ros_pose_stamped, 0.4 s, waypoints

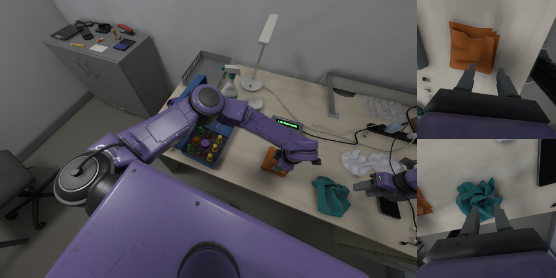R 435 -488 125, 0 2 -100, -3 -100 -2, 34. L 418 -173 86, 10 -2 -99, -99 2 -10, 48. Base. Head 25 62. Camera 109 27 697, 43 20 -88, 42 -91 0
right_pose: {position: {x: 0.4351, y: -0.4883, z: 0.1245}, orientation: {x: -1.000, y: 0.013, z: 0.003, w: 0.010}}
right_gripper: {position: 0.0342}
left_pose: {position: {x: 0.4183, y: -0.1730, z: 0.0857}, orientation: {x: -0.697, y: 0.715, z: -0.045, w: 0.029}}
left_gripper: {position: 0.0480}
base: {forward: 0.0000, left: 0.0000, turn_left: 0.000}
head: {pan: 0.435, tilt: 1.082}

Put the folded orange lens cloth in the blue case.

right_pose: {position: {x: 0.4355, y: -0.4962, z: 0.1228}, orientation: {x: -1.000, y: 0.013, z: 0.001, w: 0.006}}
left_pose: {position: {x: 0.4193, y: -0.1869, z: 0.0759}, orientation: {x: -0.697, y: 0.715, z: -0.044, w: 0.039}}
left_gripper: {position: 0.0520}
